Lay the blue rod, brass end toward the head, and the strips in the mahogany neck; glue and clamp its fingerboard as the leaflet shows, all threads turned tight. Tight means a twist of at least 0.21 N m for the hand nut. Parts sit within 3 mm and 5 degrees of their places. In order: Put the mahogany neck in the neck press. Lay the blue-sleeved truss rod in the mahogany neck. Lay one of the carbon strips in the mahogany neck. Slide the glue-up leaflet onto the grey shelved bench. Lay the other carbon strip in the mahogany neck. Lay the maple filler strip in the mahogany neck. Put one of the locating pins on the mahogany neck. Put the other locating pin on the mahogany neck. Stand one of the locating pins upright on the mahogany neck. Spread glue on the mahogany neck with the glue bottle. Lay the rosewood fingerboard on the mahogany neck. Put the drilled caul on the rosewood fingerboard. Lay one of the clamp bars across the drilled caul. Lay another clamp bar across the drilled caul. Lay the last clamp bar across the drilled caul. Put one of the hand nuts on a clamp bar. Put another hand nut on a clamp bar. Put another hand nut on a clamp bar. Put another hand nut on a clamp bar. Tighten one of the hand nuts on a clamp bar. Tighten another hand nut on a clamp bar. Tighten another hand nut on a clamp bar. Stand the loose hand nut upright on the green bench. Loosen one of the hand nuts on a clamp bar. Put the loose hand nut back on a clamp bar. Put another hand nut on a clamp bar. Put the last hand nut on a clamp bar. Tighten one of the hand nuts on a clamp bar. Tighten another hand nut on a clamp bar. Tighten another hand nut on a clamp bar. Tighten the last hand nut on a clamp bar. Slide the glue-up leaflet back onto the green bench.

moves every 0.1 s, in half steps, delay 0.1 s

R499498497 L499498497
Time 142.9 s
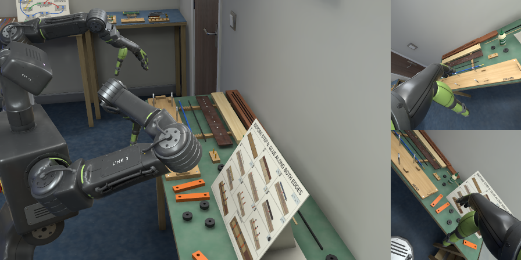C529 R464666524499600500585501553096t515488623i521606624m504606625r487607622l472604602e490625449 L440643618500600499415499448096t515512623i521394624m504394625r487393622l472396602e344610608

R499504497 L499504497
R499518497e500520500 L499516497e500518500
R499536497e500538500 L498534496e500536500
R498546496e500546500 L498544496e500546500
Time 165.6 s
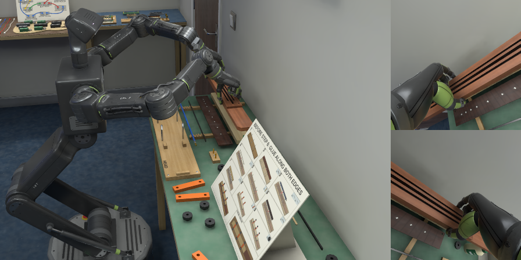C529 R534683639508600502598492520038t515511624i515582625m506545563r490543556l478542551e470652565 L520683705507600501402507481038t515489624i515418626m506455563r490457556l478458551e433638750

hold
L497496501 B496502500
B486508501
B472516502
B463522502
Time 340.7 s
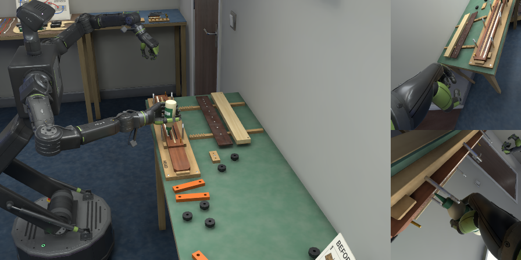C529 R482700628600504492507504600004t514535623i521557624m504551623r488554620l473572609e372686563 L440687770500600500413500549006t517468607i518438608m507456574r490460566l479461560e351652812

R507496443497514501500
R506498445498512499500
R504498460498510499500
R501496477500506500500
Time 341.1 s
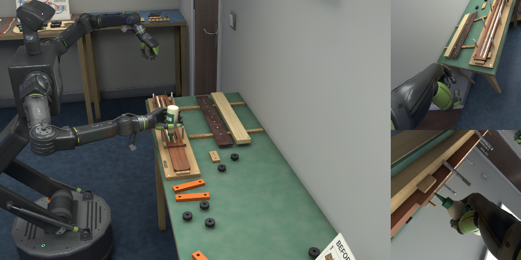C529 R485700615598504482518506598004t514535623i521557624m504551623r488554620l473572609e369685561 L440687770500600500413500549006t517468607i518438608m507456574r490460566l479461560e351652812

R499486490
R497478501
R497472505
R497474505
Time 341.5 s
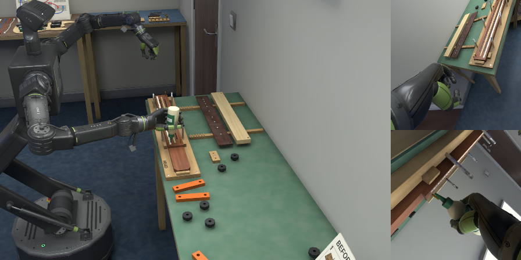C529 R485698612598504479520506598004t514535623i521557624m504551623r488554620l473572609e368683561 L440687770500600500413500549006t517468607i518438608m507456574r490460566l479461560e351652812

R496484502500498500500
hold
hold
hold
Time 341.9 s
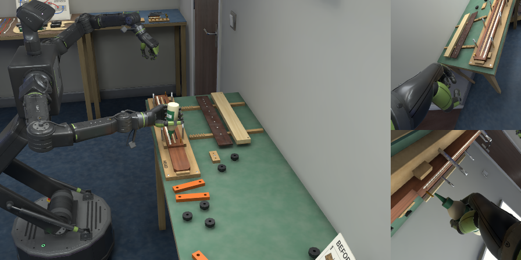C529 R485695613598504480520506598004t514535623i521557624m504551623r488554620l473572609e368681560 L440687770500600500413500549006t517468607i518438608m507456574r490460566l479461560e351652812

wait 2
R497498505
hold
R496496502
hold
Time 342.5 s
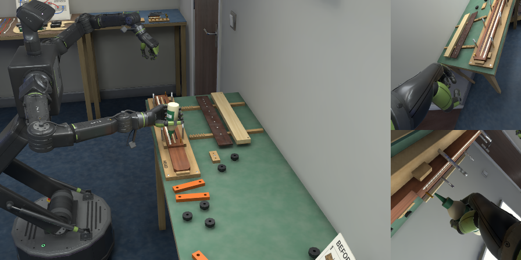C529 R485695613598504480520506598004t514535623i521557624m504551623r488554620l473572609e368681560 L440687770500600500413500549006t517468607i518438608m507456574r490460566l479461560e351652812

hold
hold
R503496507501500498500t501510497
R511492512503500492500
R520486520502498485500
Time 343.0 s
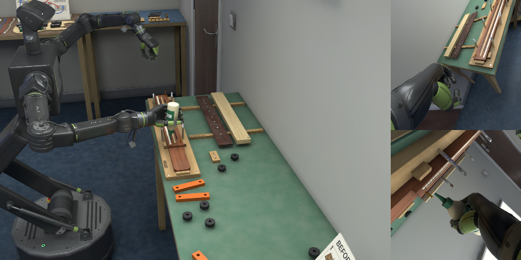C529 R485695614598503480520505598004t515535623i521557624m504551623r488554620l473572609e369682560 L440687770500600500413500549006t517468607i518438608m507456574r490460566l479461560e351652812

R526486523502498482500
R523486519502498485500
R516490512502500489500
R506492506
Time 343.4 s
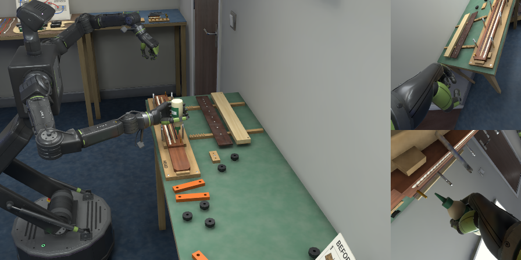C529 R491692618598493481519501598003t515536623i521557624m504551623r488554620l473572609e373692565 L440688770500600500413500549006t517468607i518438608m507456574r490460566l479461560e351652812

hold
hold
hold
hold
R498506499
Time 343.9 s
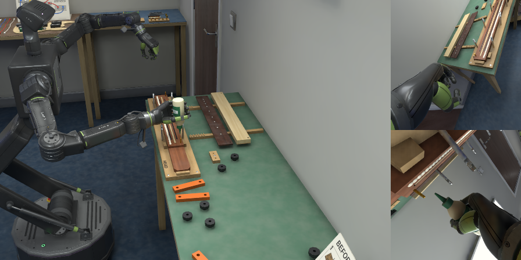C529 R492691619598491481519501598003t515536623i521557624m504551623r488554620l473572609e374694566 L440687770500600500413500549006t517468607i518438608m507456574r490460566l479461560e351652812

R498514496502500501500
R500522493
R501524491500502500500
R500522493
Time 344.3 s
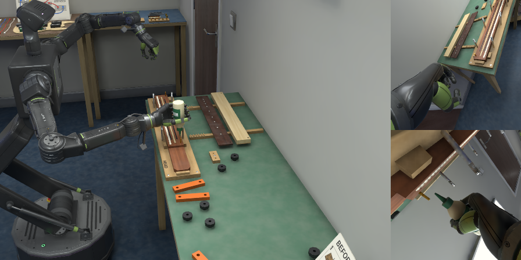C529 R492694618598492481519500598003t515536623i521557624m504551623r488554620l473572609e373697567 L440687770500600500413500549006t517468607i518438608m507456574r490460566l479461560e351652812

R497514498
R496504507
R494498520502496501500
R490496539502492501500
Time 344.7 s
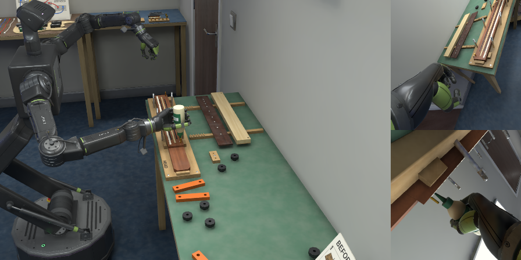C529 R492698617598491480520500598003t515536623i521557624m504551623r488554620l473572609e373701568 L440687770500600500413500549006t517468607i518438608m507456574r490460566l479461560e351652812

R489496552500488500500
R487498558500488500500
R488498561500486500500
R487496562500486500500
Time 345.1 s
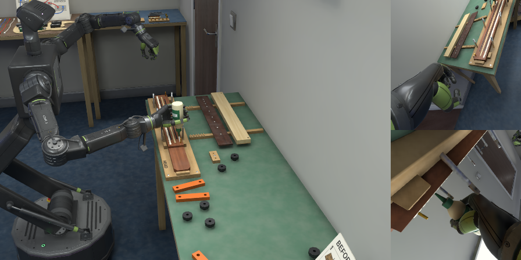C529 R490698627599492487513500599003t515536623i521557624m504551623r488554620l473572609e375701569 L440687770500600500413500549006t517468607i518438608m507456574r490460566l479461560e351652812

R486496560500486500500
R486496560500486500500
R486498560500486500500
R488498561500486500500
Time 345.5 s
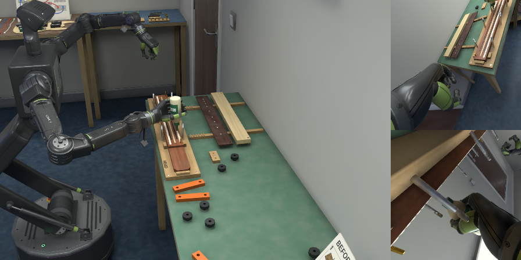C529 R488698641600491498502500600003t515536623i521557624m504551623r488554620l473572609e379701572 L440688770500600500413500549006t517468607i518438608m507456574r490460566l479461560e351652812

R488498561500486500500
R486496560500488500500
R486496560499488502500
R485496561499488502500
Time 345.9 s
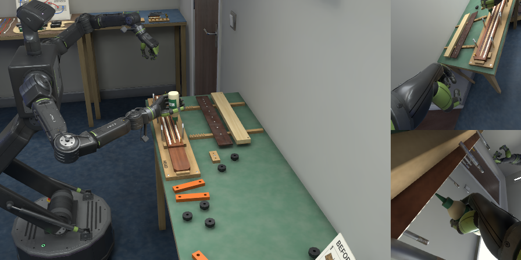C529 R485698655599491507493500600003t515536623i521557624m504551623r488554620l473572609e383702575 L440688770500600500413500549006t517468607i518438608m507456574r490460566l479461560e351652812

R486498560500488500500
R485498561502490501500
R486496560502492501500
R487496562500492500500e531496526
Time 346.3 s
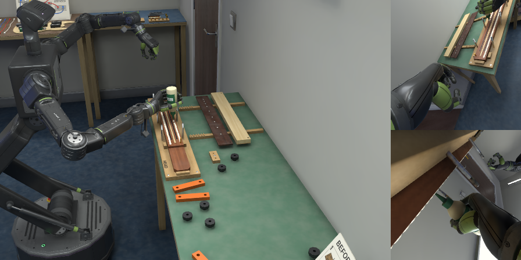C529 R482698668598492515485500599003t515536623i521557624m504551623r488554620l473572609e389701579 L440688770500600500413500549006t517468607i518438608m507456574r490460566l479461560e351652812

R488498561e531494526
R486498560500496500500e532496532
R485498561
R486498560
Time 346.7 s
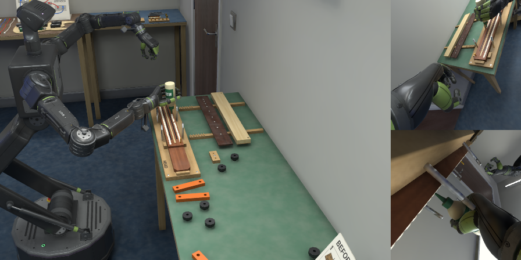C529 R480698682598491519480500598003t515536623i521557624m504551623r488554620l473572609e395701585 L440688770500600500413500549006t517468607i518438608m507456574r490460566l479461560e351652812

R486496560
R485498561
R485496561
R486498560
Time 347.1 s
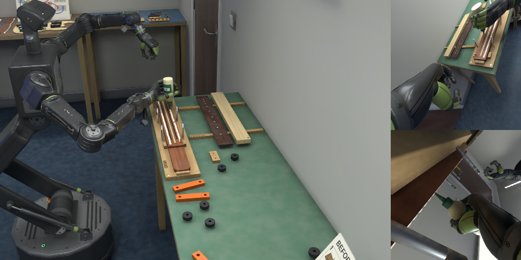C529 R477698696598491520480500598003t515536623i521557624m504551623r488554620l473572609e401702594 L440688770500600500413500549006t517468607i518438608m507456574r490460566l479461560e351652812

R486496560
R485498561
R485496561
R486496560
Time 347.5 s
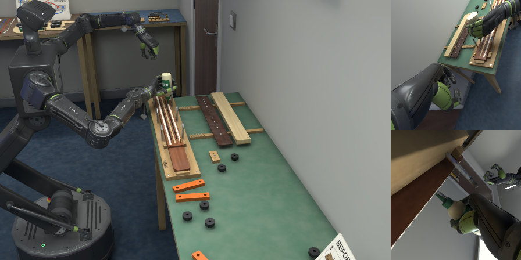C529 R474698709598491520480501598003t515536623i521557624m504551623r488554620l473572609e406703604 L440688770500600500413500549006t517468607i518438608m507456574r490460566l479461560e351652812

R486496560
R487498558
R487498554e514500549
R489498540e511496538
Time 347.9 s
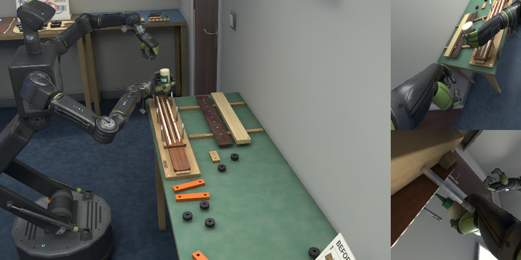C529 R471698723598491520480501598003t515536623i521557624m504551623r488554620l473572609e409705615 L440688770500600499413500549006t517468607i518438608m507456574r490460566l479461560e351652812

R491494525
R497488508
R499480497
R500474493
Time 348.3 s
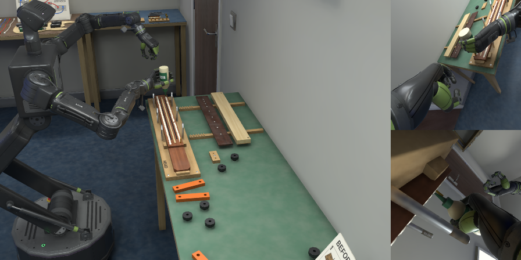C529 R470697729598491520480501598003t515536623i521557624m504551623r488554620l473572609e411704621 L440688770500600499413500549006t517468607i518438608m507456574r490460566l479461560e351652812

R498472492
R499482494
hold
hold
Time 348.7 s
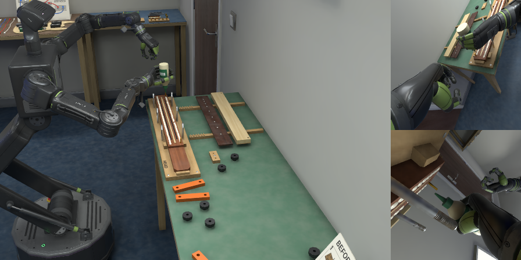C529 R470693728598491520480501598003t515536623i521557624m504551623r488554620l473572609e413701620 L440688770500600499413500549006t517468607i518438608m507456574r490460566l479461560e351652812

hold
hold
hold
R499496494
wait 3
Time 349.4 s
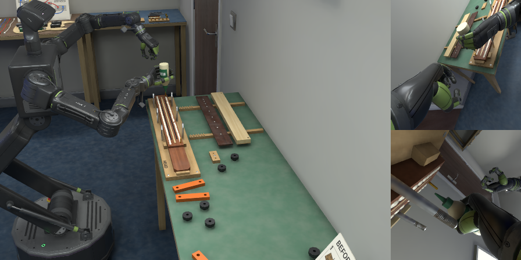C529 R470693728598492520480501598003t515536623i521557624m504551623r488554620l473572609e413701620 L440688770500600499413500549006t517468607i518438608m507456574r490460566l479461560e351652812

R498486496
R500476493503500502500
R506472475512500515500
R514474455527502529500
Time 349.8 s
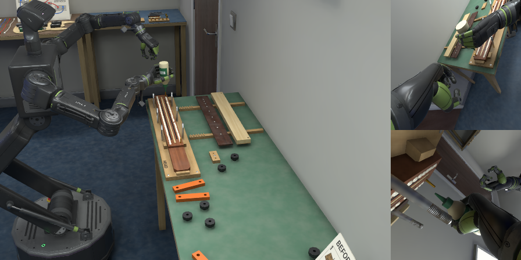C529 R470691728598492520480500598003t515536623i521557624m504551623r488554620l473572609e413699619 L440688770500600499413500549006t517468607i518438608m507456574r490460566l479461560e351652812

R525478431542504546500
R532488412554506557500
R534490401559506563500
R535490399561506565500
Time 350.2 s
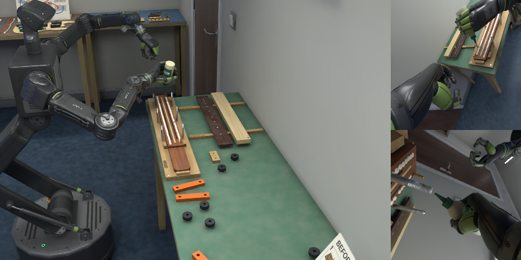C529 R475688714597518519488467594003t515536623i521557624m504551623r488554620l473572609e410700610 L440688770500600499413500549006t517468607i518438608m507456574r490460566l479461560e351652812

R538490399564506564500
R539492397565508562500
R540494395566508561500
R540496395566508561500e472486447
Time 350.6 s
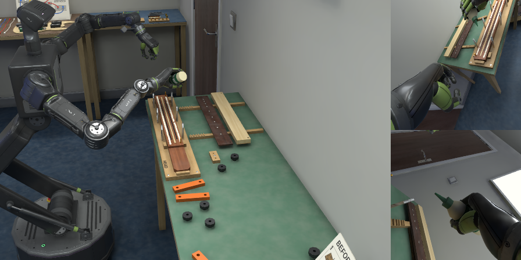C529 R483688693580550532518429568003t515536623i521557624m504551623r488554620l473572609e404702597 L440688770500600499413500549006t517468607i518438608m507456574r490460566l479461560e351652812

R537496396567510559500e473484452
R537496396568510557500e476480456
R536500398567510554500e478476460
R538500399567512554500
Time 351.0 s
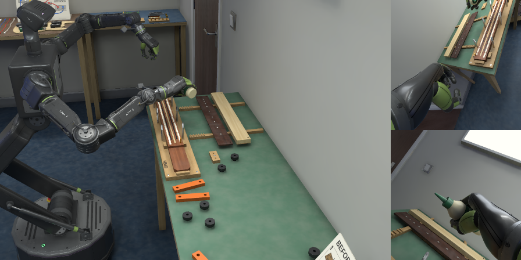C529 R491688672557560556556422526003t515536623i521557624m504551623r488554620l473572609e398699586 L440687770500600499413500549006t517468607i518438608m507456574r490460566l479461560e351652812

R535500404567512552500
R533500407564512548500e485484479
R533502407566512546500e488504490
R532504404569514548500
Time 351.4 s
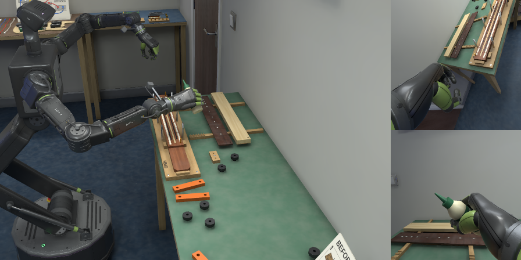C529 R499688651542545579584447486003t515536623i521557624m504551623r488554620l473572609e394693579 L440687770500600500413500549006t517468607i518438608m507456574r490460566l479461560e351652812

R530518408567514547500
R528532418562512541500
R517552447543508529500
R508564477520504513500
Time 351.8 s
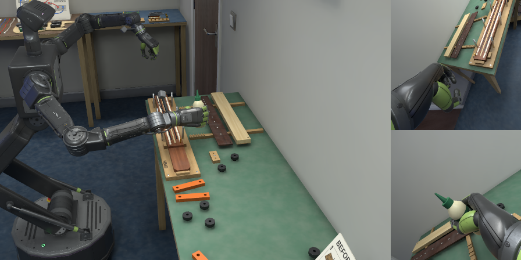C529 R506691632539516591592492462003t515536623i521557624m504551623r488554620l473572609e392698580 L440687770500600500413500549006t517468607i518438608m507456574r490460566l479461560e351652812

R500556496505502503500
R497538501
R497514501
R497504501
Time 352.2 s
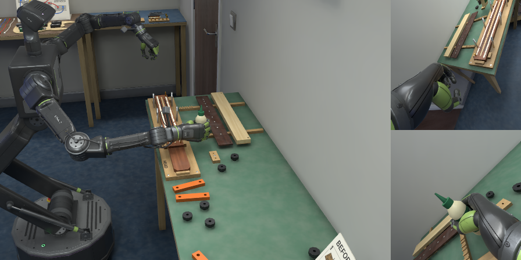C529 R508703629540510591592501460003t515536623i521557624m504551623r488554620l473572609e391706584 L440688770500600500413500549006t517468607i518438608m507456574r490460566l479461560e351652812

hold
hold
hold
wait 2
R498494503
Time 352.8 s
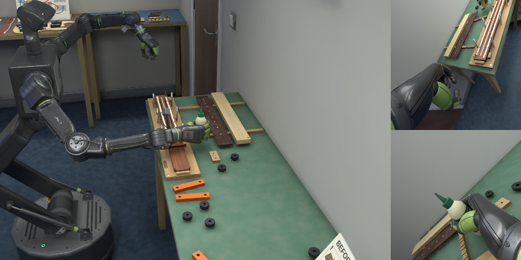C529 R508704629540510591592501460003t515536623i521557624m504551623r488554620l473572609e391706584 L440687770500600500413500549006t517468607i518438608m507456574r490460566l479461560e351652812

hold
hold
hold
R497496501 B501499500
B506493499
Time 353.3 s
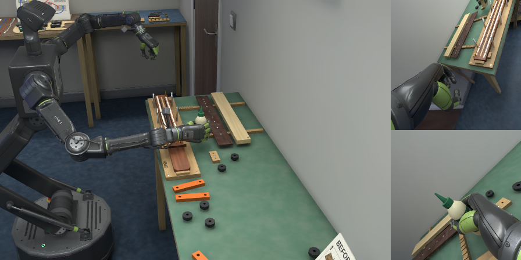C529 R508704630540510591592501460003t515536623i521557624m504551623r488554620l473572609e391706584 L440687770500600500413500549006t517468607i518438608m507456574r490460566l479461560e351652812

B514482499
B523471498
B530463497
B535457496
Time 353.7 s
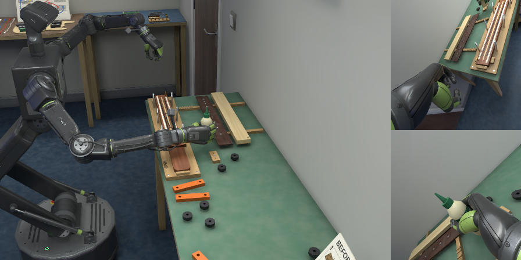C529 R515703622540510591591500459003t515536623i521557624m504551623r488554620l473572609e397706578 L448687763500600499413500549006t517468607i518438608m507456574r490460566l479461560e358652806

R501500498500498500500 B538453497
R496496502 B538453497
B536455497
B532460497
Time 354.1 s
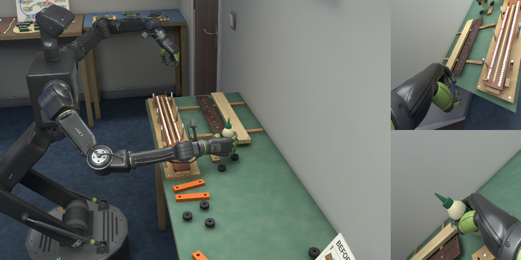C529 R536704603541510591591501459003t515536623i521557624m504551623r488554620l473572609e416706562 L470688744499600500413500550006t517468607i518438608m507456574r490460566l479461560e379652790

B526468497
B518477498
B509488499
hold
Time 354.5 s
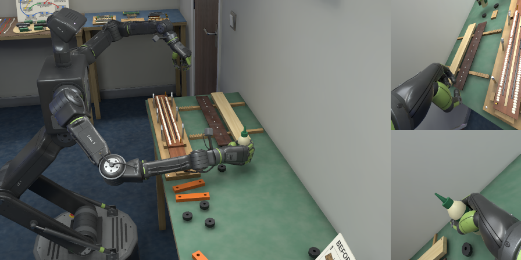C529 R547704590541510591591501459003t515536623i521557624m504551623r488554620l473572609e428706548 L483688732499600500414499551006t517468607i518438608m507456574r490460566l479461560e393652777

hold
hold
hold
hold
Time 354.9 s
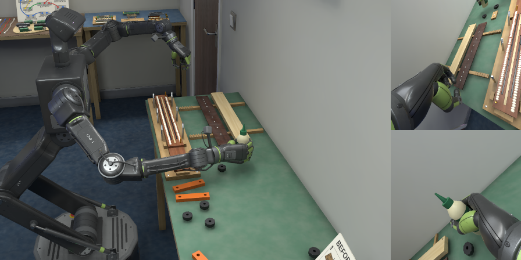C529 R546703591541510591591500459003t515536623i521557624m504551623r488554620l473572609e429706548 L481687733500600499414500551006t517468607i518438608m507456574r490460566l479461560e394652777

hold
hold
hold
hold
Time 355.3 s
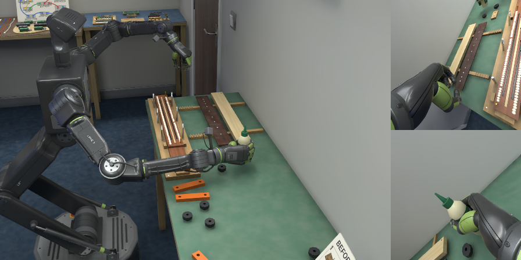C529 R547704591541510591591501459003t515536623i521557624m504551623r488554620l473572609e429706548 L482688732500600500414500551006t517468607i518438608m507456574r490460566l479461560e394652777

R497496501
R499488502
R499478502
R497460501
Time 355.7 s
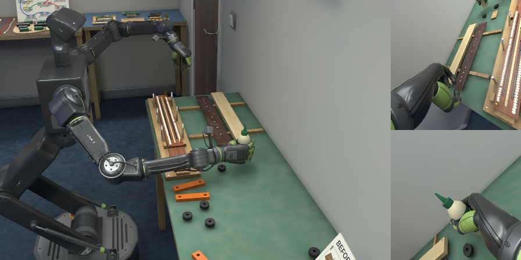C529 R547702591541510591591501459003t515536623i521557624m504551623r488554620l473572609e429706548 L482687733500600500414500551006t517468607i518438608m507456574r490460566l479461560e394652777

R496446502501500498500
R495438504502500497500
R497442505
R498454503
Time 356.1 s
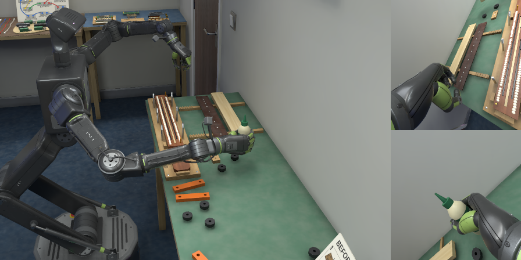C529 R547692591541509591591500459003t515536623i521557624m504551623r488554620l473572609e430701545 L482687733500600500414500551006t517468607i518438608m507456574r490460566l479461560e394652777

R496470502
R496486502501500498500
hold
hold
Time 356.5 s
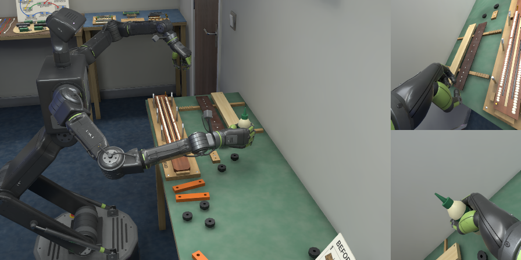C529 R547687592541508591591500459003t515536623i521557624m504551623r488554620l473572609e430697544 L482687733500600500414500551006t517468607i518438608m507456574r490460566l479461560e394652777

hold
Re502490497
Re502474489
Re501468487
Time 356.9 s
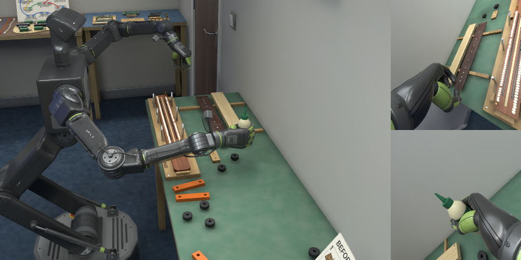C529 R547687592541508591591500459003t515536623i521557624m504551623r488554620l473572609e430697543 L482688733500600500414500551006t517468607i518438608m507456574r490460566l479461560e394652777

Re502470489
Re503472492
Re504472493
hold
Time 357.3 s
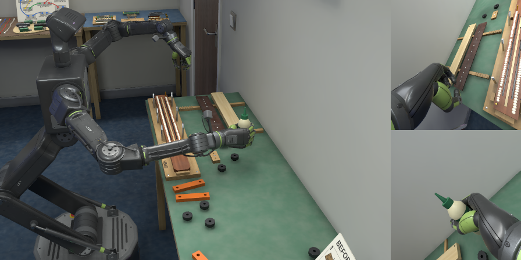C529 R547687592541508591591499459003t515536623i521557624m504551623r488554620l473572609e430690541 L482687733500600500414500551006t517468607i518438608m507456574r490460566l479461560e394652777

R497498501e500480496
R497498501499500502500e500478496
Re504482498
hold
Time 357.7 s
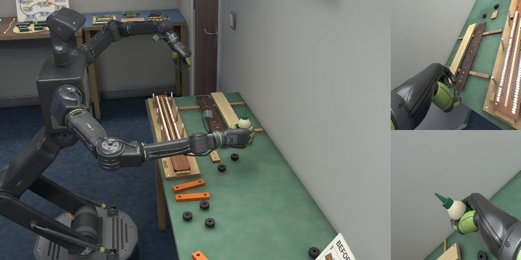C529 R547687592542508591591500458003t515536623i521557624m504551623r488554620l473572609e430686539 L482687733500600500414500551006t517468607i518438608m507456574r490460566l479461560e394652777

hold
hold
R497508501
R497524501
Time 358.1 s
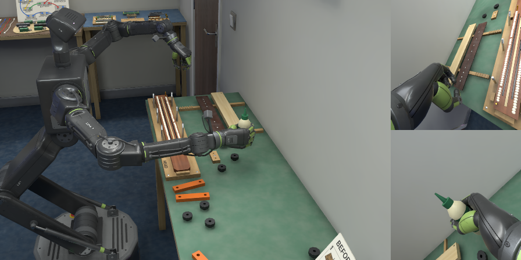C529 R547687592541508591591500458003t515536623i521557624m504551623r488554620l473572609e431685539 L482687733500600500414500551006t517468607i518438608m507456574r490460566l479461560e394652777

R498550503
R499570502
R499580502e498582534
R498576499
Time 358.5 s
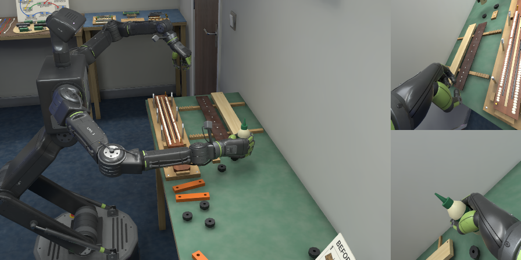C529 R547699592541508591591500459003t515536623i521557624m504551623r488554620l473572609e430693542 L482687733500600500414500551006t517468607i518438608m507456574r490460566l479461560e394652777

R497560498
R497534501
R497520501
R497514501
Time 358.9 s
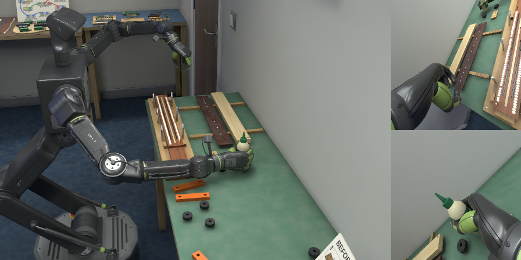C529 R547711592541508591591500458003t515536623i521557624m504551623r488554620l473572609e429706548 L482688733500600500414500551006t517468607i518438608m507456574r490460566l479461560e394652777

R497514501
R499510502
R499506502
hold
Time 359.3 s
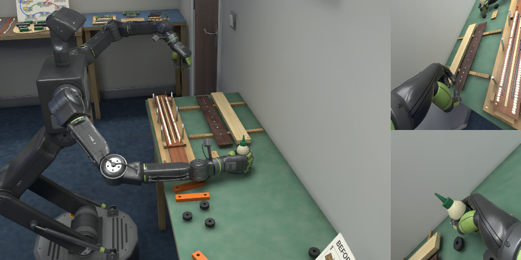C529 R547714592541508591591500458003t515536623i521557624m504551623r488554620l473572609e429708549 L482687733500600500414500551006t517468607i518438608m507456574r490460566l479461560e394652777

hold
Rt501504499i500497500r500499500
Rt500499500i500499500r500499500
Rt500498500i500502500m500502500r500502500l500502500
Rt500497500i500504499m500505500r500504500l500505500
Rt500490500i500512500m500517501r500513500l500511500
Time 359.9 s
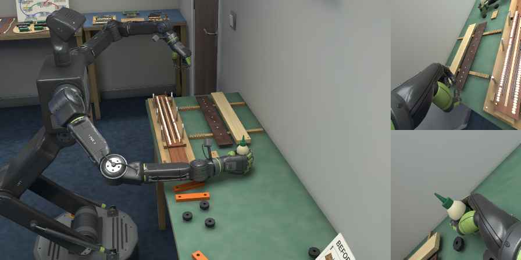C529 R547715592541508591591500458008t515533623i521559624m504552623r488556621l473574609e429708550 L482687733500600500414500551006t517468607i518438608m507456574r490460566l479461560e394652777

Rt500475501i500527501m500529502r500525501l500519498
Rt500476501i500524501r500522501l500518497
Rm500515501r500519500l500509498
Ri500504500m500509500l500499500
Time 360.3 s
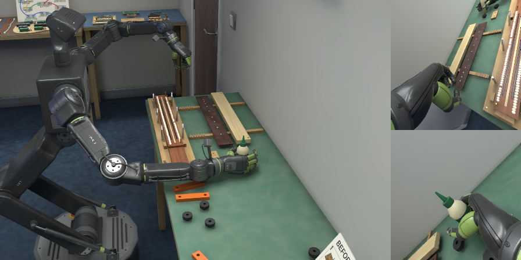C529 R547715592541508591591500458058t515510624i521585625m504580625r488580622l472594607e429708550 L482688733500600500414500551006t517468607i518438608m507456574r490460566l479461560e394652777

Rm500506500l500495502
Rr500502500
hold
R494496494
